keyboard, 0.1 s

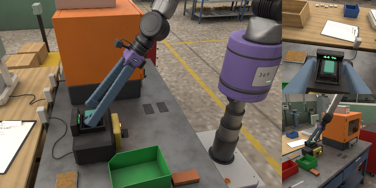R -197 521 668, -60 79 -12, -20 0 98, 97. Camera 700, 0 55 84, 100 0 0

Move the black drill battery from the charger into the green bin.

> a2 f3 s1
